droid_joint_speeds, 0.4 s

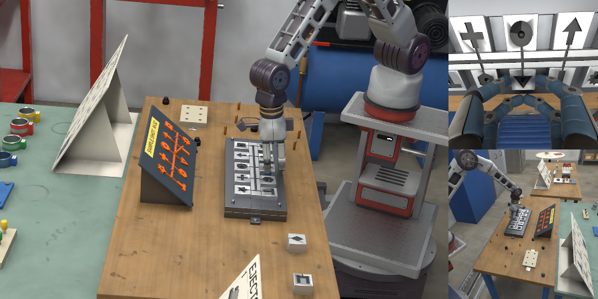R joints 24 40 98 9 48 128, 808 -197 50, -6 15 -99, -93 -37 0, 35, tips 18 -25 146, 18 25 146, -18 6 141, -18 -6 141. Torso joints 396. Base. Camera 2455 261 967, -83 -30 -46, -38 92 8

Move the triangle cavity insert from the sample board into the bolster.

[0.00, -0.02, 0.00, 0.00, 0.02, 0.00, 0.70, 0.000, -0.023, 0.003, 0.000, 0.030, 0.007, 0.000, 0.012, 0.004, 0.000, -0.012, 0.004, 0.000, 0.000, 0.000, 0.000]
